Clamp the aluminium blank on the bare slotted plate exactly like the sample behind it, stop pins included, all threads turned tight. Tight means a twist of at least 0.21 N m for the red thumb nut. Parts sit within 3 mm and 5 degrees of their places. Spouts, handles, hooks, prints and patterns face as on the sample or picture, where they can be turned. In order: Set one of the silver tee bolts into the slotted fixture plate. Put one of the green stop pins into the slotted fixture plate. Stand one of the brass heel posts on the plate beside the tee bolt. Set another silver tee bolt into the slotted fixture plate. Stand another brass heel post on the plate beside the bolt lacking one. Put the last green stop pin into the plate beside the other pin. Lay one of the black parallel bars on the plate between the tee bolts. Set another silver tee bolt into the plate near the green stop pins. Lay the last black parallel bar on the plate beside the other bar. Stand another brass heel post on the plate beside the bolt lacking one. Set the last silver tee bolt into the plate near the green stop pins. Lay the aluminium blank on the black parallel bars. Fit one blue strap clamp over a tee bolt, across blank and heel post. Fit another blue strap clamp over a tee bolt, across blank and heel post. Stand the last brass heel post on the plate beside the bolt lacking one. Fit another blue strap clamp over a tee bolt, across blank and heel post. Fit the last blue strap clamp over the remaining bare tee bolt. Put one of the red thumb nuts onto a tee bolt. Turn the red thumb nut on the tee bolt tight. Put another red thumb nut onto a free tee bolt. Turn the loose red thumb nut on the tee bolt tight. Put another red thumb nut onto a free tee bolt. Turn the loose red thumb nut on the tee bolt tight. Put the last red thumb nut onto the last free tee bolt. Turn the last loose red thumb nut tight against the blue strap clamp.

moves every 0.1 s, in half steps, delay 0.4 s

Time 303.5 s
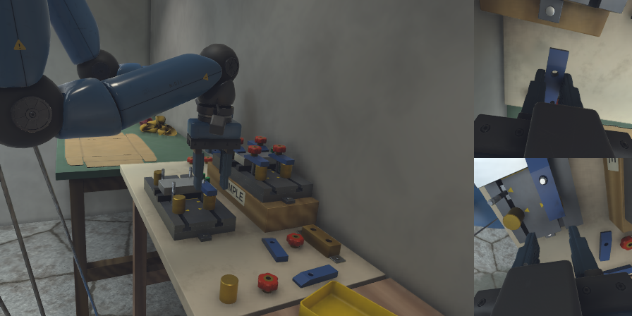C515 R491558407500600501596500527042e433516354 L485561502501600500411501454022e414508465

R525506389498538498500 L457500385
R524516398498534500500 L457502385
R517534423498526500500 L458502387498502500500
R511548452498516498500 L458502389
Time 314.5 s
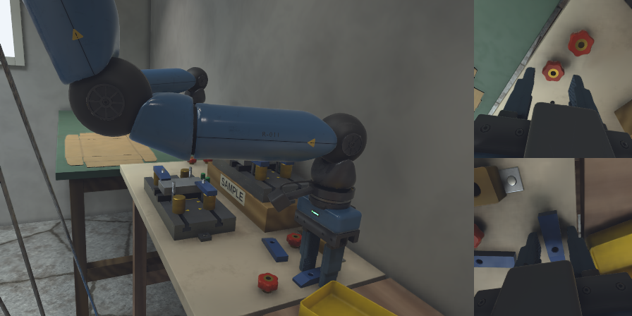C515 R539580374500600500549500413038e461511358 L467571520500600500579500439048e406510468

R500480500
R500458500
R498430500
R494408503500504500500
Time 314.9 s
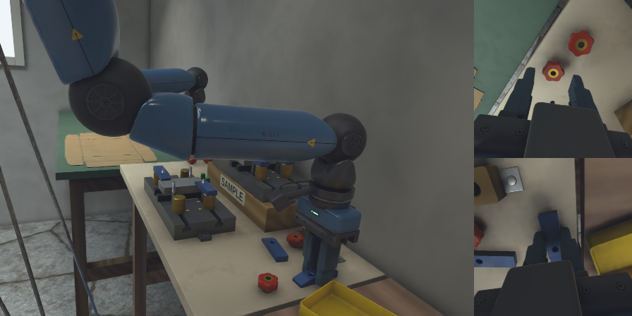C515 R538580374500600500549500413022e461511358 L467571520500600500579500439048e406510468

R472408518500520500500
R445424536500538500500
R417456554500558500500
R398482567500572502500
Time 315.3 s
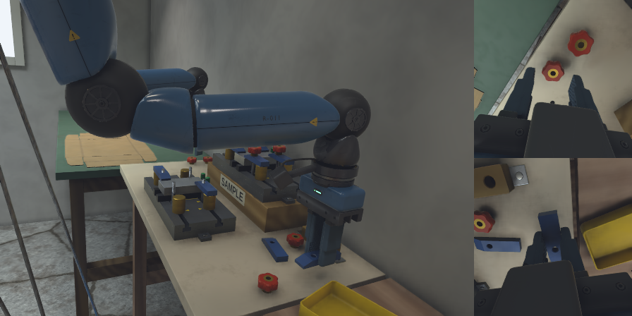C515 R538568374500600500548500412022e460511358 L467571520500600500579500439048e406510468

R391496570500576502500
R389500570500576500500
R389500572502578500500
R389500572502578502500
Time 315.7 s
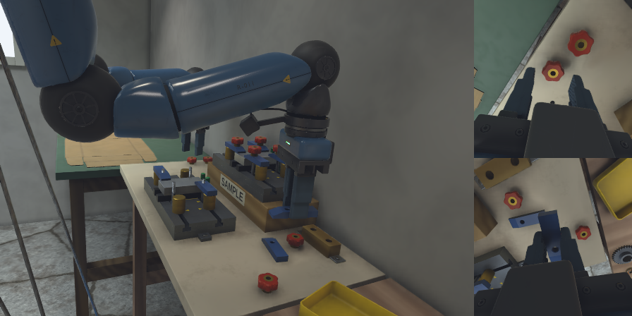C515 R524555383501600500516500401022e452513358 L467571520500600500579500439048e406510468

R391500570502576502500
R394500568500574500500
R404504560500568502500
R417508552502558502500
